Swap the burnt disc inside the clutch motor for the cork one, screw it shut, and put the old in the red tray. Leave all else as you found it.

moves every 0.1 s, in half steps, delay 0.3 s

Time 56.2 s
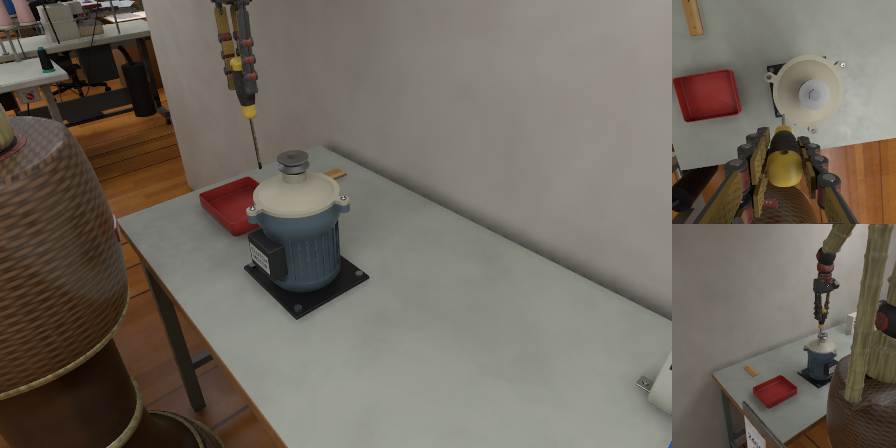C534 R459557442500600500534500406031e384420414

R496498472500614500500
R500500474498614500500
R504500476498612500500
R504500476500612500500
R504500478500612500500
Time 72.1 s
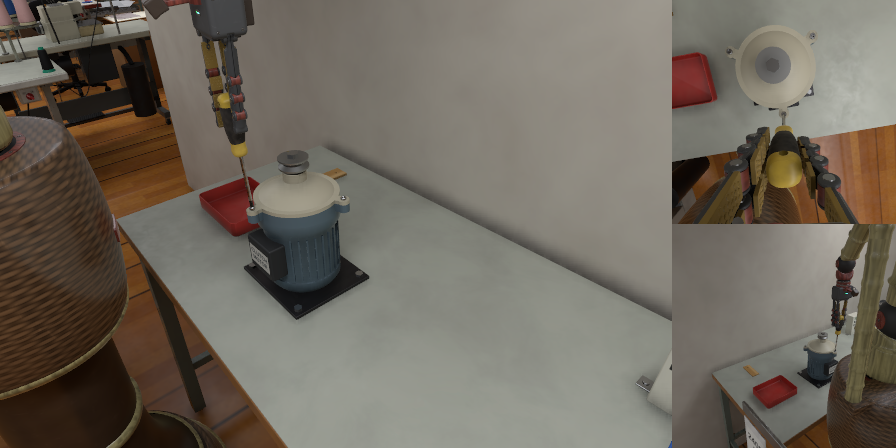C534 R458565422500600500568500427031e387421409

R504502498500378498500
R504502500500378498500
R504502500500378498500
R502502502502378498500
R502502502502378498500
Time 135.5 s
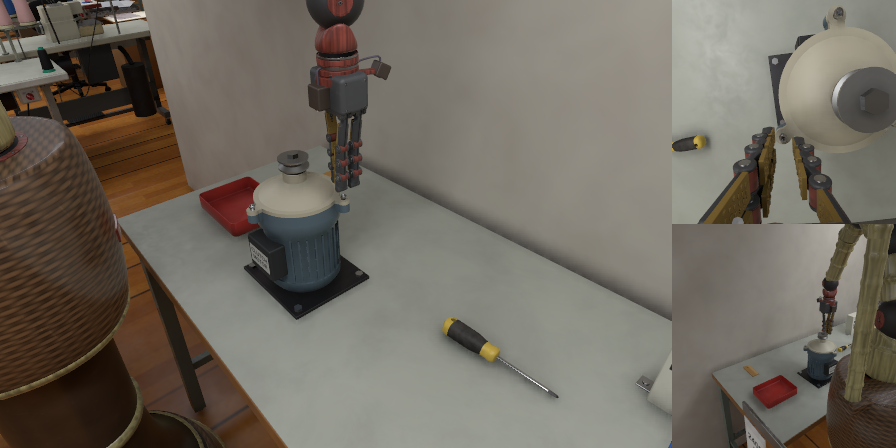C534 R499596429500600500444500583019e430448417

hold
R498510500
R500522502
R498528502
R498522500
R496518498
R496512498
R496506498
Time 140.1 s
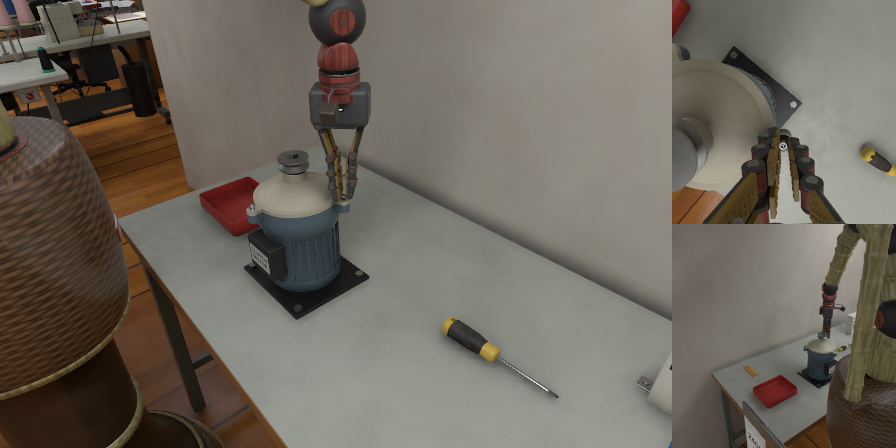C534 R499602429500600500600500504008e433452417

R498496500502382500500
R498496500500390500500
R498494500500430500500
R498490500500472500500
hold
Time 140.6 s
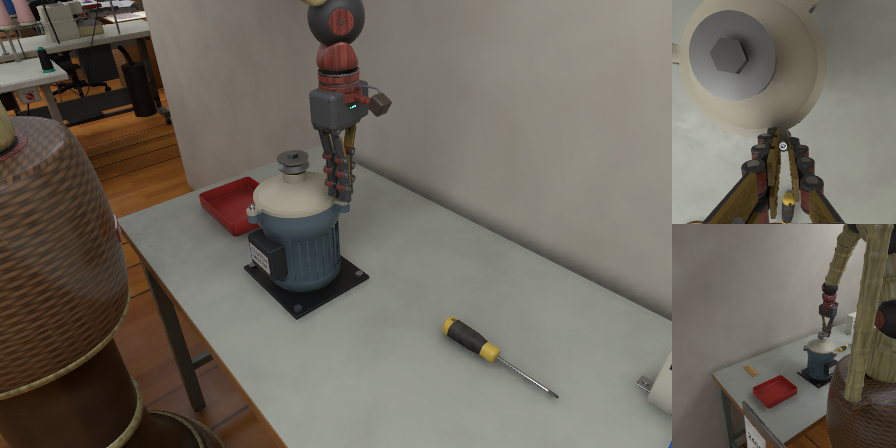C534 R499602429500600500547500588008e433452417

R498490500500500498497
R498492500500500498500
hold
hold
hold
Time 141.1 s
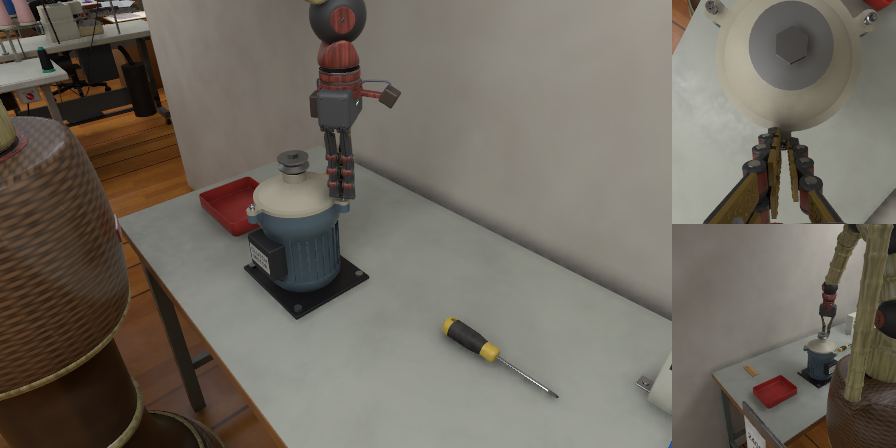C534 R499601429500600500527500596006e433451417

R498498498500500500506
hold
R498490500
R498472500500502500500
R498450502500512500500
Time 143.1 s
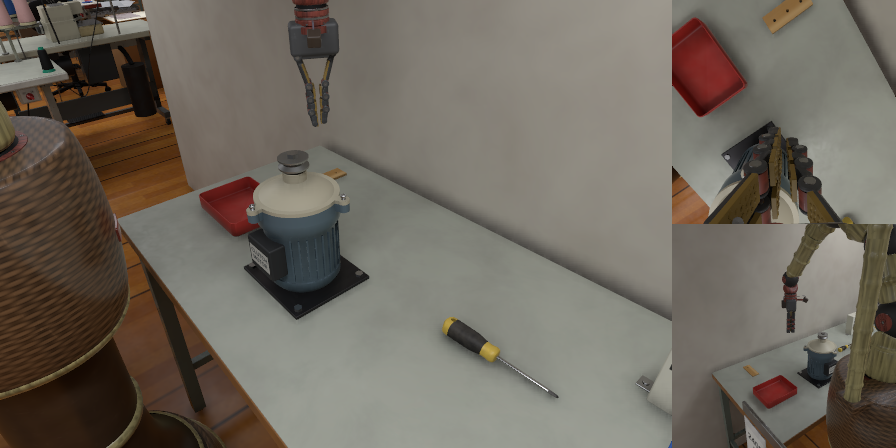C534 R486589487500600499600500502006e421448445

R479564588502550500500
R482574580502546500500
R484584572502544500500
R485592563502542500500
R484596557502540498500
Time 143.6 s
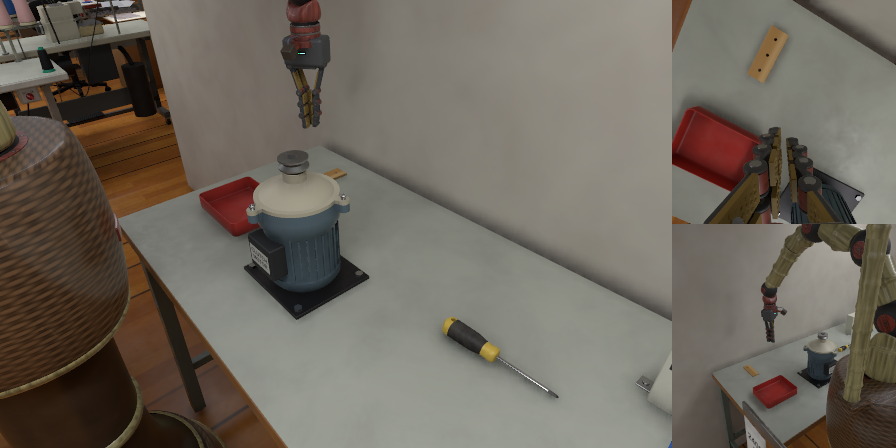C534 R481604512500600499591500458006e423462462

R484596557502538498500
R486592555502536498500
R490586549504530500500
R493576537504524500500
R495564516502514498500
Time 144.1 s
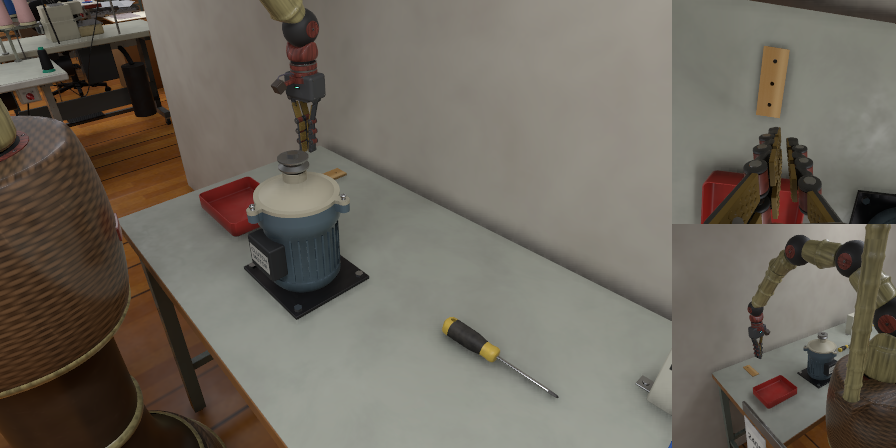C534 R477628529500600498571499429006e426484476

R498546502502506498500
R500522496
hold
hold
hold
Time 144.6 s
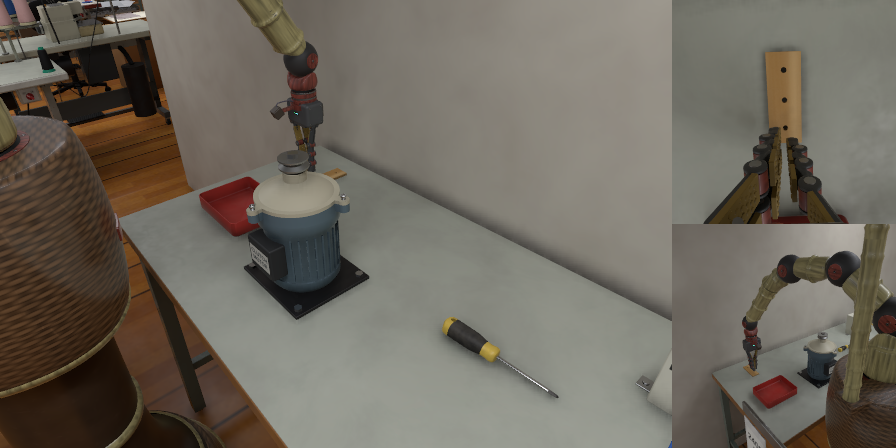C534 R476643534500600499562499421006e427497481

R500498498
R500498498500500500513
R500480496500502500500
R502458494500504500500
R514440475502522500500
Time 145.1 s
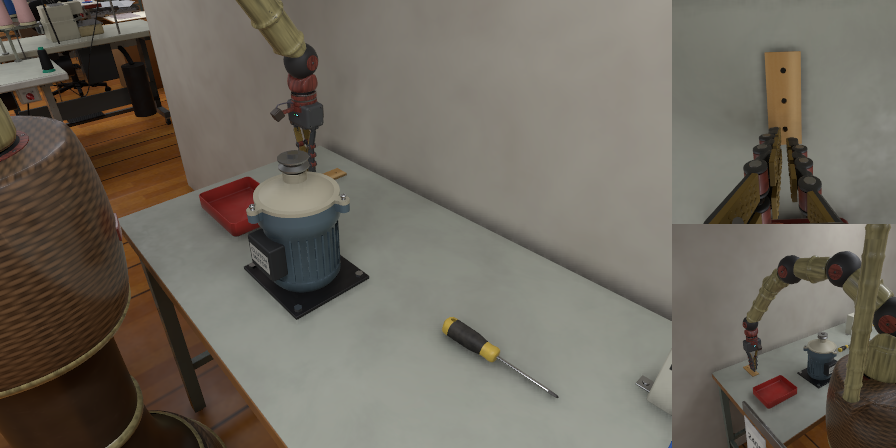C534 R476644534500600500562500422006e427497481

R528440446500548500500
R542440422500568500500
R547442416500578500500
R549442414500580500500
R549442414498580500500
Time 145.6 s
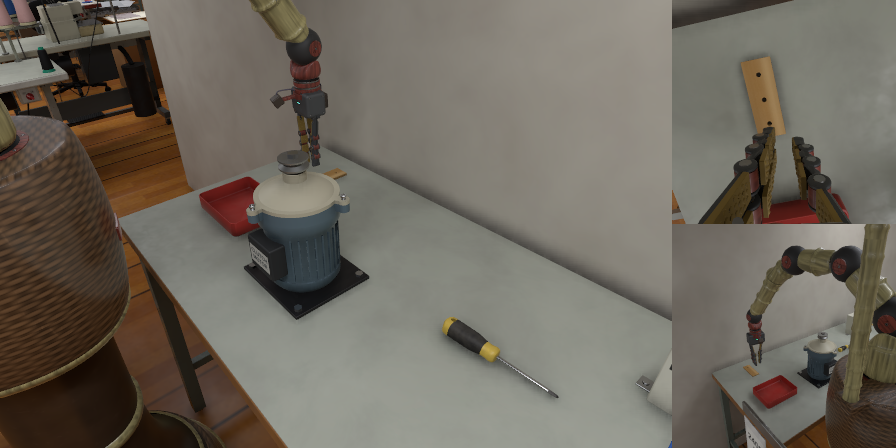C534 R481631525500600500537500407019e429486474

R547440414498580500500
R547440414498582500500
R547442412500582500500
R549442412500580500500
R549442412498580500500
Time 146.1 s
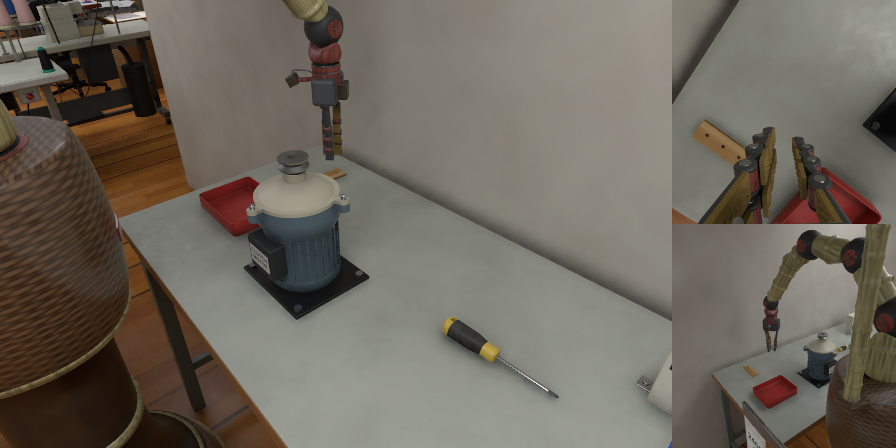C534 R494617503500600500466500406019e433473459

R549440414498580500500
R547442412498582500500
R543444408500584500500
R532450403500586500500
R518454396498588500500
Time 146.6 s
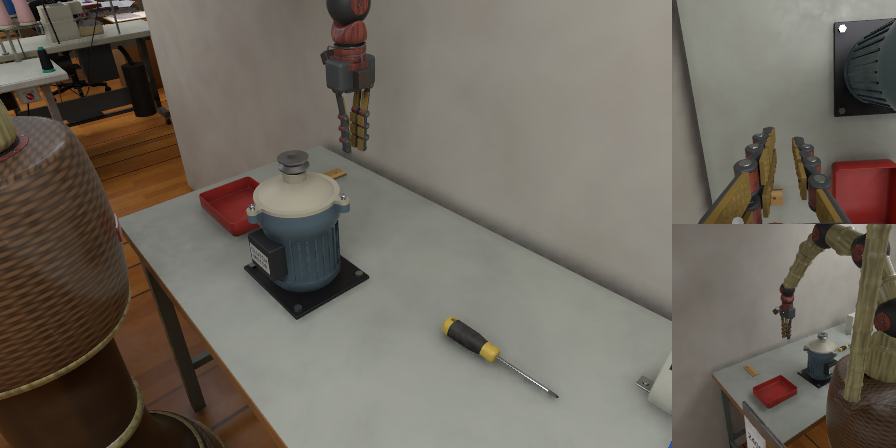C534 R507603481500600500412500452019e436463444

R497464392498590500500
R481474391498588500500
R465486392498584500500
R458492395498580500500
R454496399498576500500
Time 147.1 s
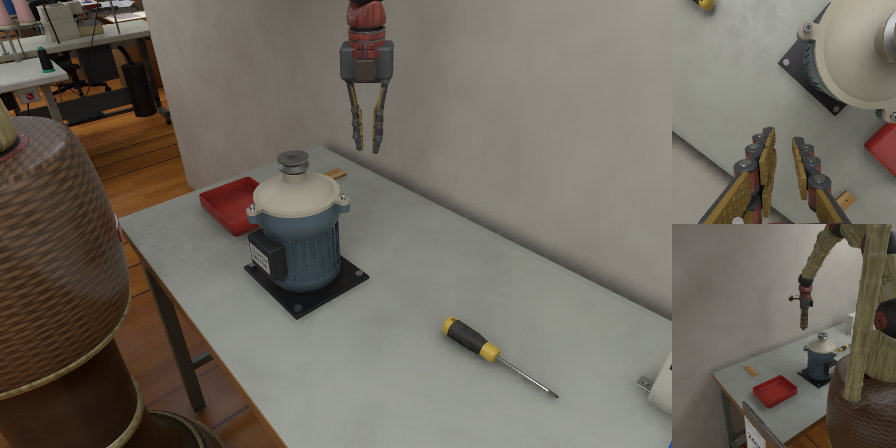C534 R510593455500600501404500528019e435454429

R455498407498570500500
R464510431498552502500
R477524458500532502500
R489524483500514500500
R496510496498504500500
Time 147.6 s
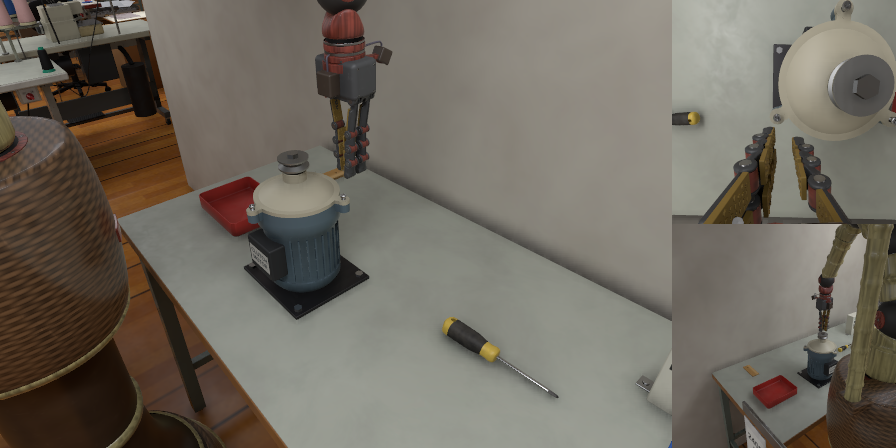C534 R500593431500600500439500579019e429447417

R498498500
hold
hold
hold
R498510502
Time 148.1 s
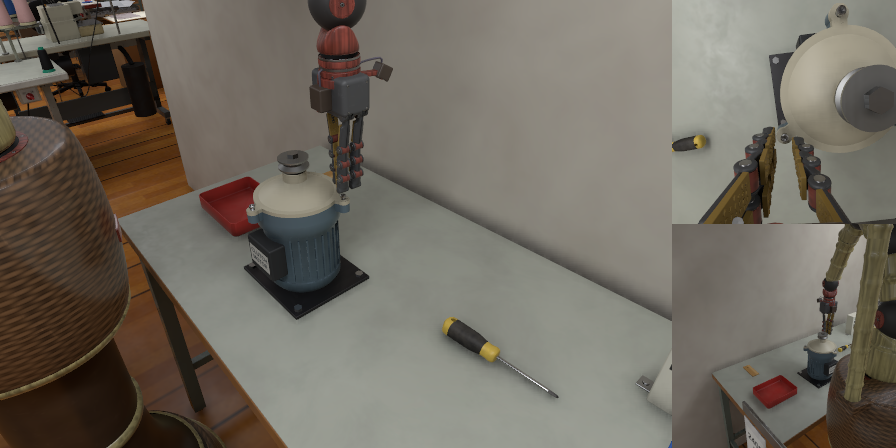C534 R499597429500600500444500583019e430448416

R498522502
R496528502
R498524500
R496512498
R496502498
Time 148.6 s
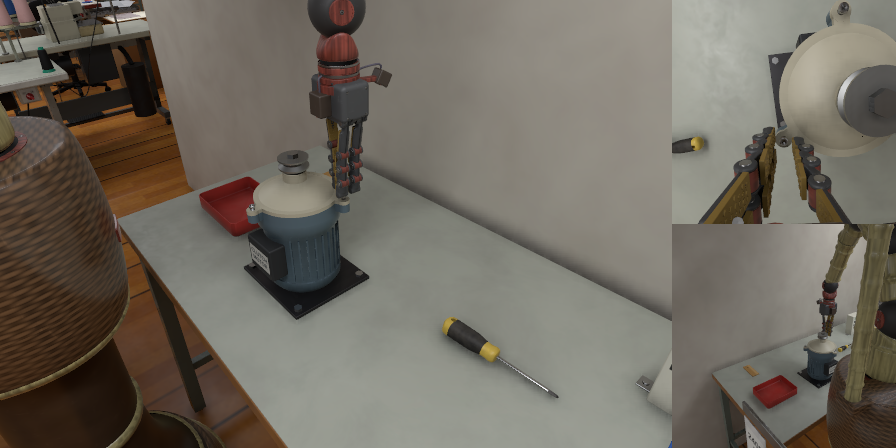C534 R499601429500600500444500583019e432451417

hold
R498496500500500500489
hold
hold
R498498500
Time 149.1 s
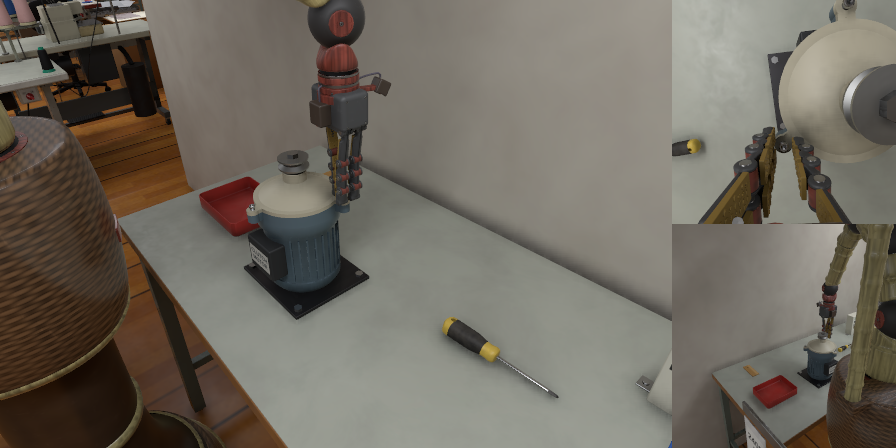C534 R499603429500600500444500583019e433452417

hold
hold
R498496498500500498497
hold
hold
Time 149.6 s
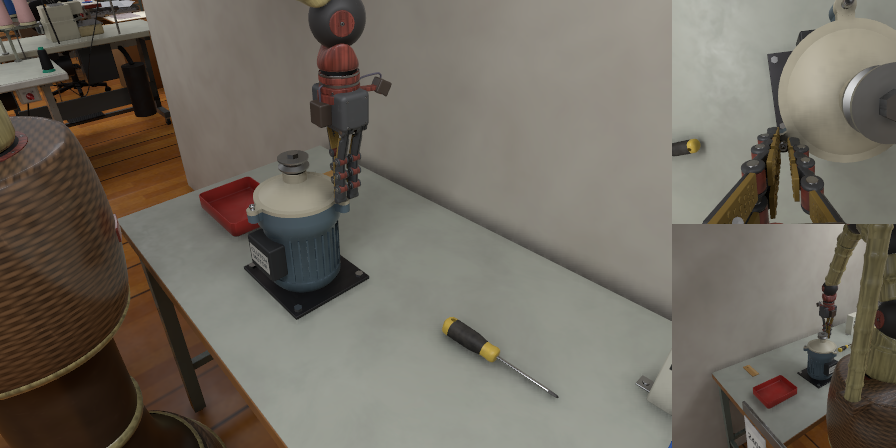C534 R499603429500600500444500583009e433452417

hold
hold
R498496498500454500500
R498496498500408500500
R498496498500384500500
R498496498500382500500
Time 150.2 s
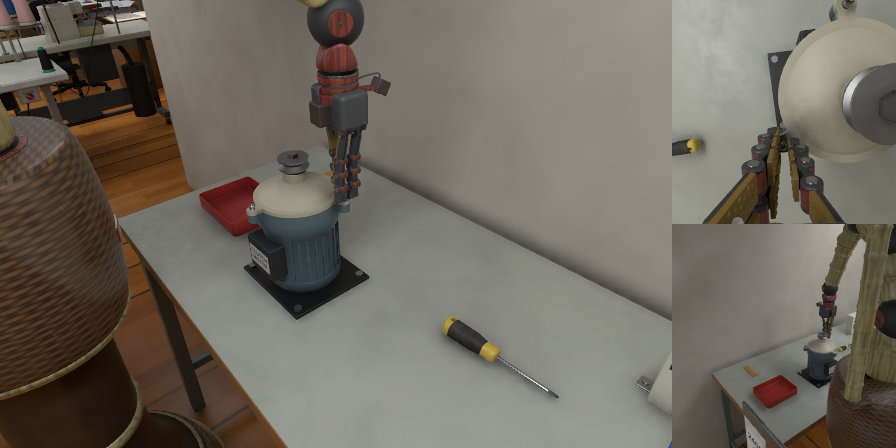C534 R499603429500600500443500582008e433452417

R498496498500382500500
R498496498500382500500
R498496498502382500500
R500496498502382500500
R500496498500382500500
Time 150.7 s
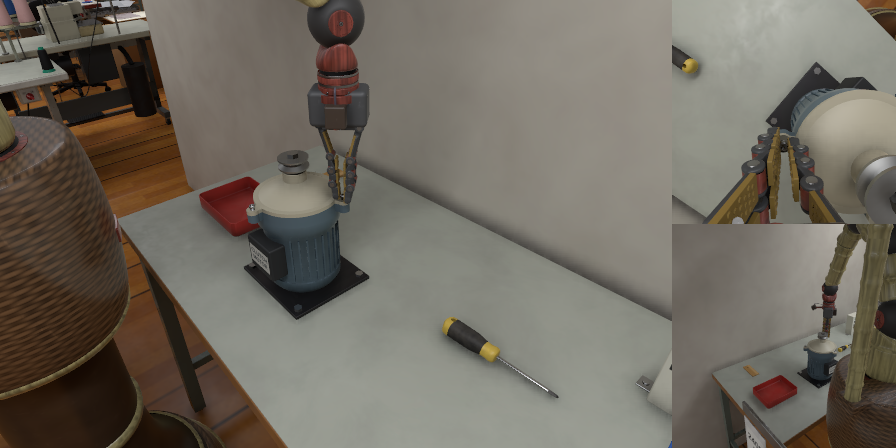C534 R499603429500600500400500494008e433452417

R500498498500382500500
R500498498500382500500
R500498498500382500500
R500498500500382498500
R498498500500382500500
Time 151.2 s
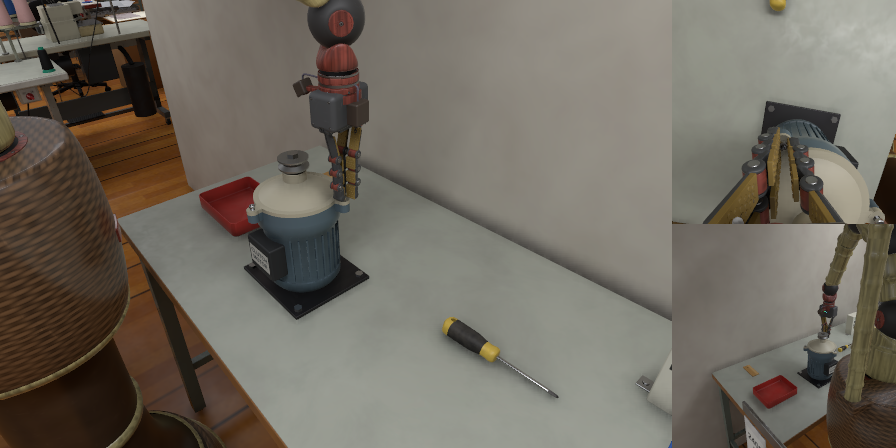C534 R499603429500600500455500411008e433452417

R498498500500382500500
R498498500500382500500
R498498500502382500500
R498498500502382500500
R498496500500382500500
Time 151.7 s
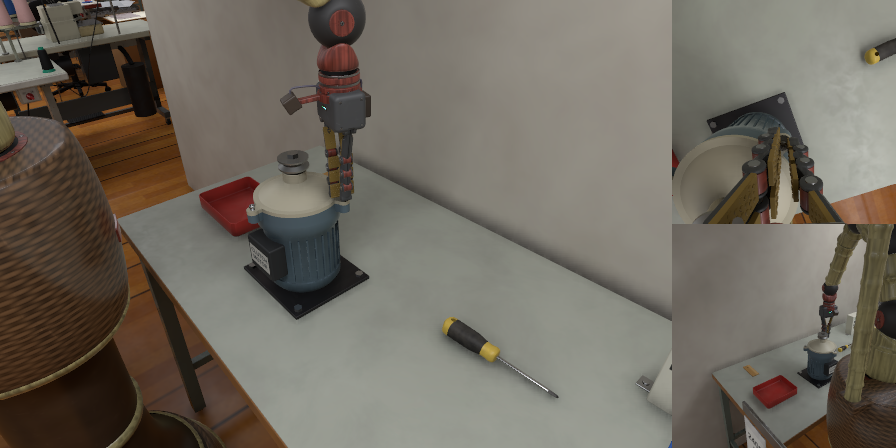C534 R499603429500600500554500416007e433452417

R498496500500382500500
R498496500500382500500
R498498500502384500500
R498496500502384500500
R498496500500382498500
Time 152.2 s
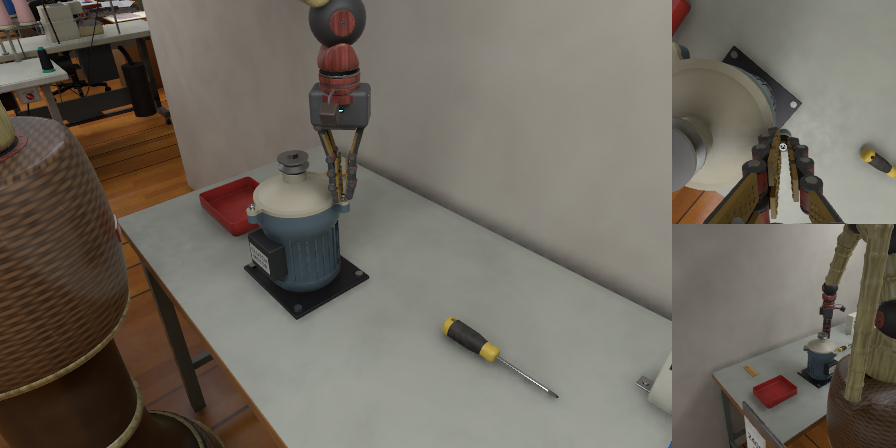C534 R499603429500600500600500495007e433452417

R498496500500382498500
R498496500500390500500
R498494500500428500500
R498492500
R498492498
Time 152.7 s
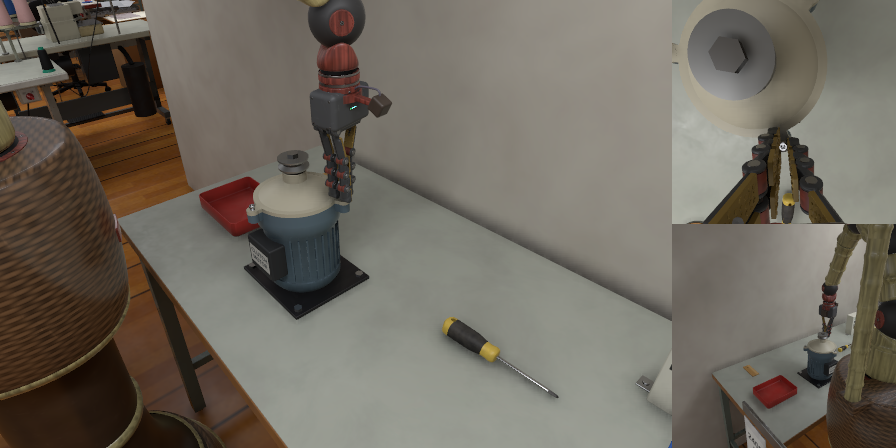C534 R499602429500600500547500588007e433452417

R498494498500500500500
hold
R498496500
R498492500
R498476500500502500500
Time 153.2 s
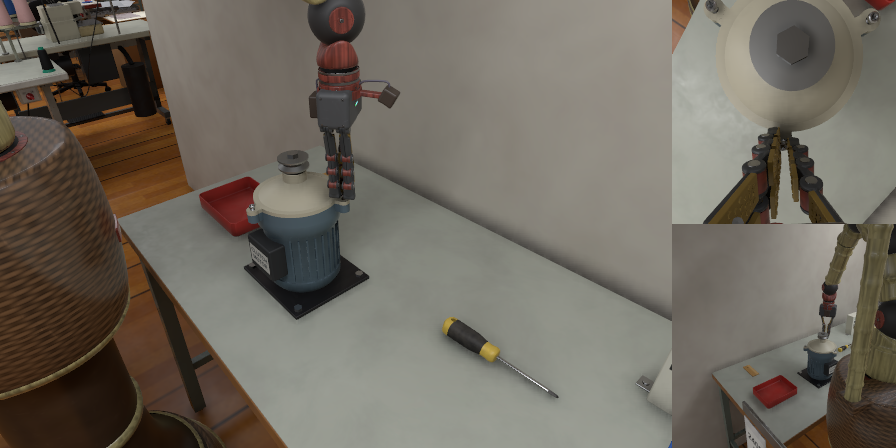C534 R499602429500600500526500596007e433452417

R496456500500508500500
R496436504500534500500
R493432515500560500500
R488448551500570500500
R481472590500568500500
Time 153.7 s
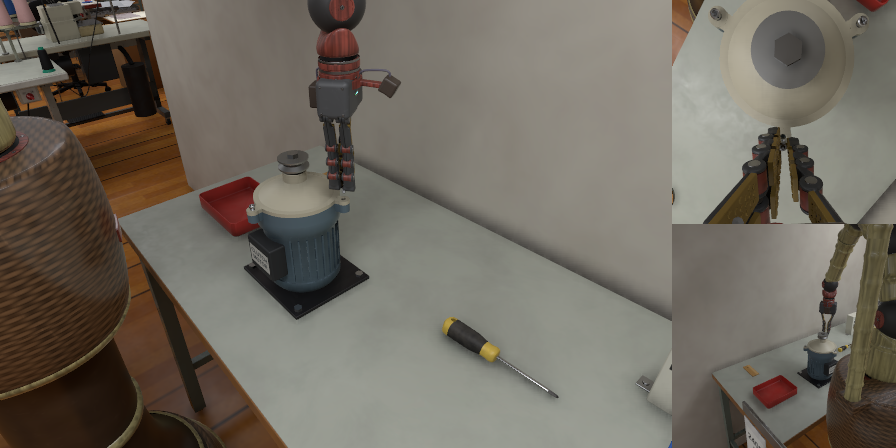C534 R499594429500600500536500593007e429447417

R477490614500562500500
R475496618500556500500
R475498616500554500500
R475496612500554500500
R475496612502554500500
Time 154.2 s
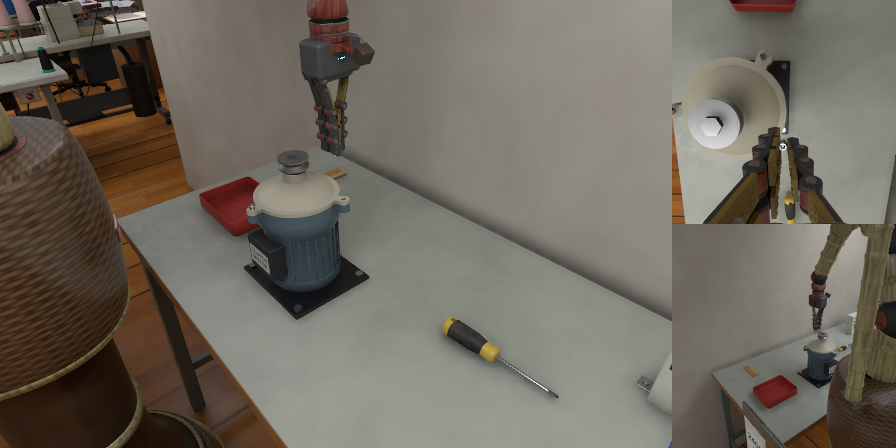C534 R495588451500600499581500559007e424444427

R475498612502552500500
R477504612502552500500
R477512610502554500500
R476524606502554500500
R478536604502554500500
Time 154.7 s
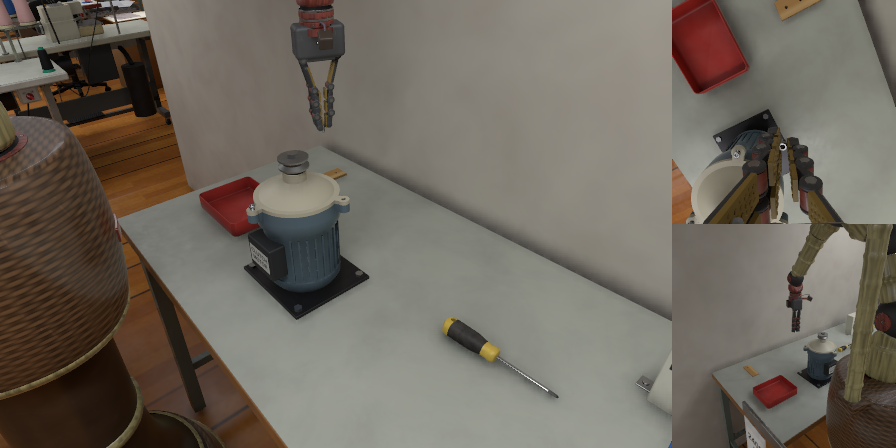C534 R489588481501600499599500516007e422447442

R480550598502552500500
R481562592502550500500
R483574584502546500500
R484582576502542500500
R485590567504540498500
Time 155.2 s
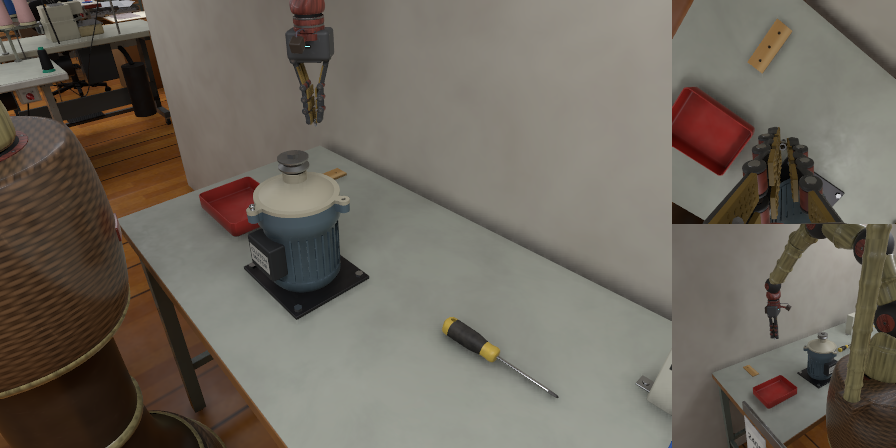C534 R483599508500600499595500470007e423459458

R487594561504538498500
R486596557502538498500
R488594557502536500500
R490588551502532500500
R493580541502526498500
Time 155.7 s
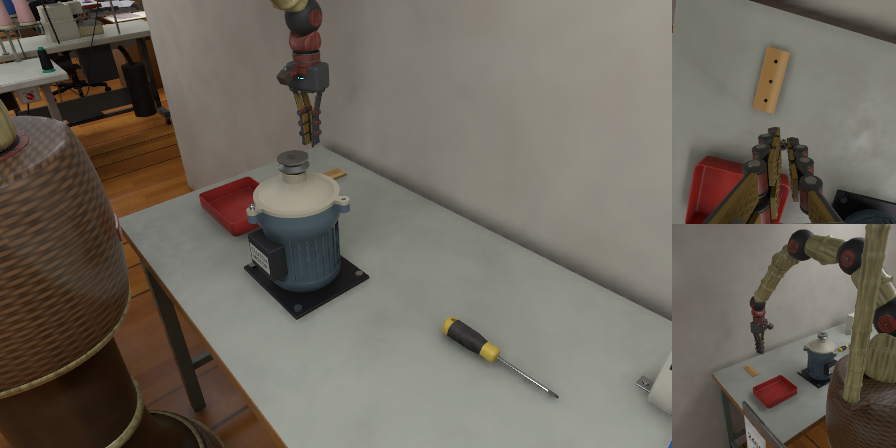C534 R480622526500600499579499438007e426479473

R494568523504516498500
R499550508504508498500
R500526496
R502508496
hold
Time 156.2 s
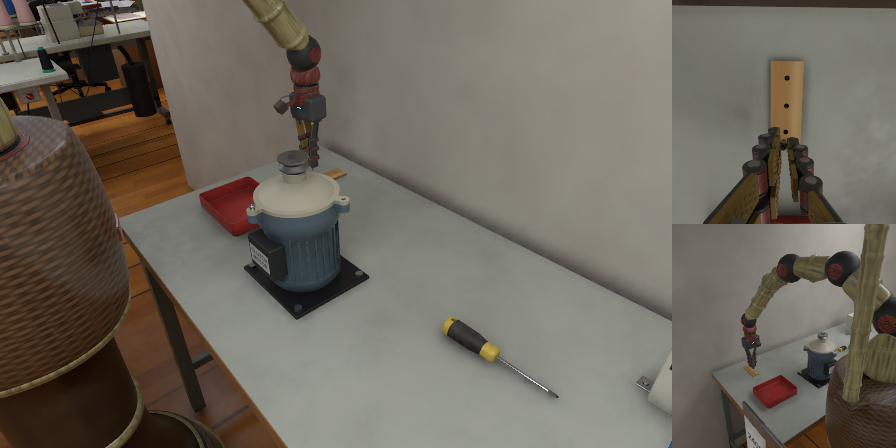C534 R478642536500600499565499424007e427498481

hold
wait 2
R500496496
R500494494
hold
hold
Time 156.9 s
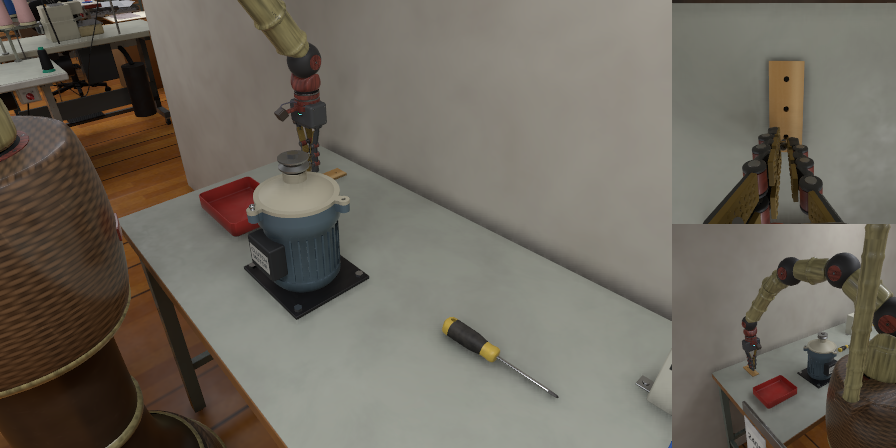C534 R478644536500600500565500424007e428499481

hold
R500512496
R502526494
R500530494
R500520498
R498512498
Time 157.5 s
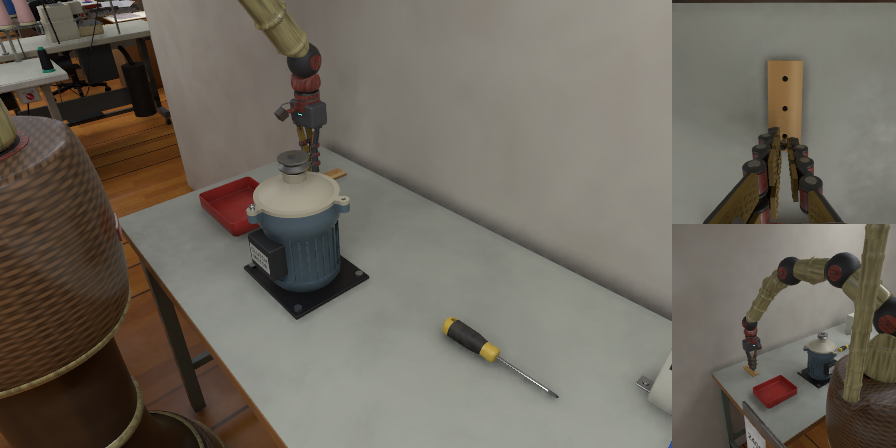C534 R478645535500600500565500424007e428501481

R498506496
hold
hold
R500502496500500502512
hold
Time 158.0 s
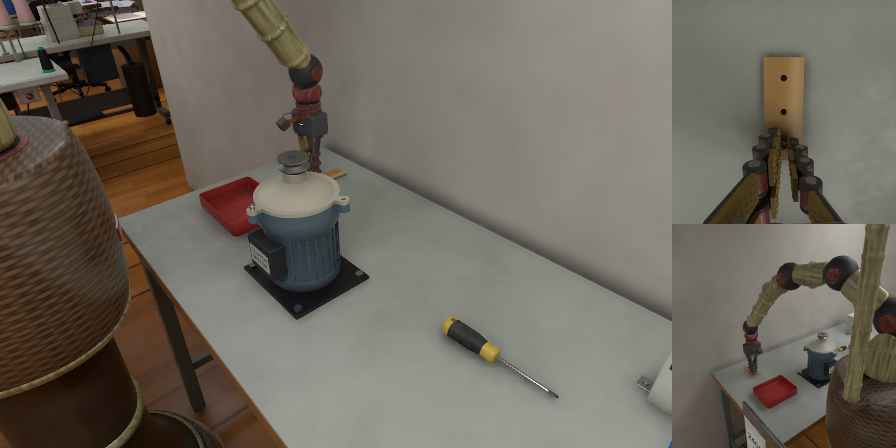C534 R478650535500600500565500424007e429504481

R500502496500500500500
R498502496
hold
hold
hold
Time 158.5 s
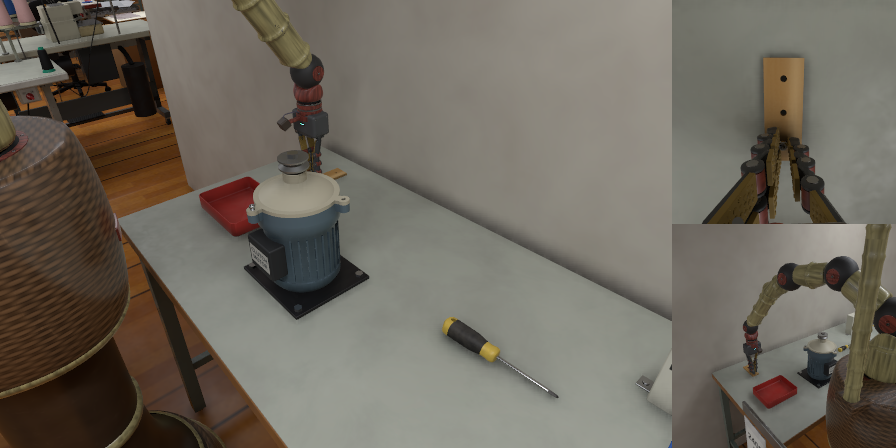C534 R479650535500600500565500424016e429505481

hold
hold
hold
hold
R498494498
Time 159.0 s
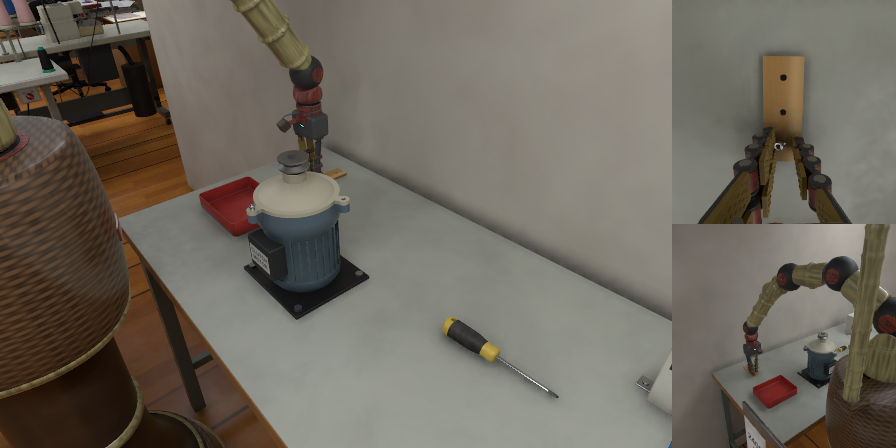C534 R478651535500600500565500424019e429505481

R498494498
hold
hold
R500496498500500500510
hold
hold
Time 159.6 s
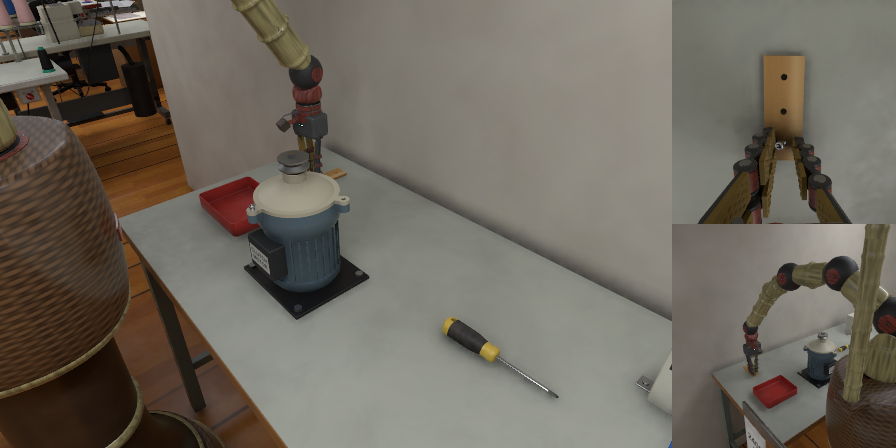C534 R478650535500600500565500424019e429504481

hold
hold
hold
hold
hold
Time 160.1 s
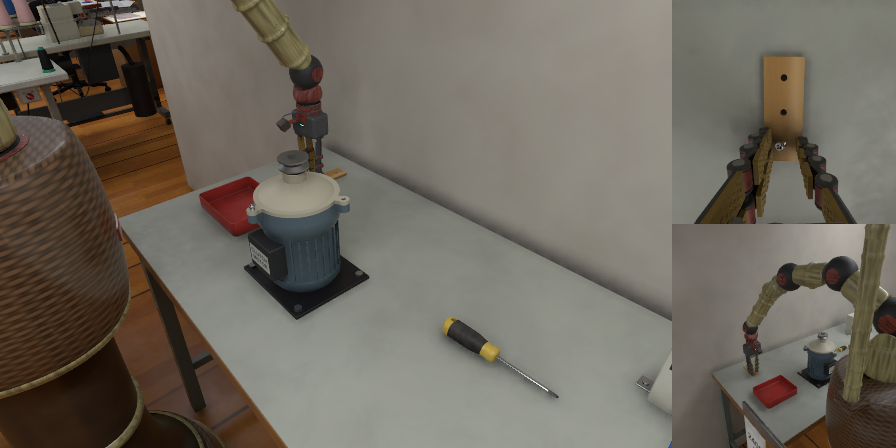C534 R478650535500600500565500424029e429504481

R498472498
R498448494500506500490
R500422474500528500500
R496416446500556500500
R496414424500582500500
R493422412500598500500
